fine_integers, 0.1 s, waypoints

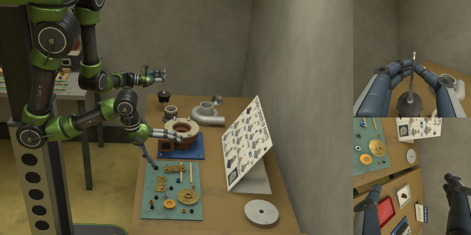R 415 -220 325, 79 0 -61, 61 0 79, 126, tips 0 -75 146, 12 74 147, -12 74 147. L 386 606 222, 78 62 -4, 62 -78 -1, 2, tips 0 12 145, 12 -8 146, -12 -7 147. Base. Camera 423 -1363 1184, 2 85 -53, 100 0 4
41486,-22048,32463,16766,16767,8193,12610,0,-7486,14559,1151,7369,14671,-1151,7370,14671,38634,60610,22225,-18742,-6498,-17976,165,0,1151,14504,1152,-754,14593,-1151,-693,14717,0,0,0

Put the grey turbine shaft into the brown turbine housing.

41433,-22104,32500,16818,16812,8176,12610,0,-7483,14560,1151,7360,14675,-1152,7360,14675,39787,56819,25065,-19520,-5278,-18874,0,0,155,14104,1152,-14,14249,-1151,397,14235,-19,11,-9
